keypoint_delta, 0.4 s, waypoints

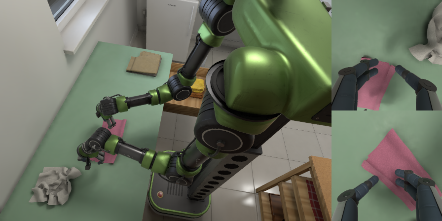R -238 978 582, 1 100 0, 71 -1 -70, 36, tips 0 -27 146, 12 26 147, -12 26 147. L -266 958 349, 0 100 0, -99 0 -11, 36, tips 0 27 145, 12 -26 147, -12 -26 147. Base. Camera 1190, 8 82 57, 100 -9 0

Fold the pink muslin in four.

R470516537489503474526498523t500500500i500500500m500500500 L466533547514503510505499490t500500500i500500500m500500500 B500500500
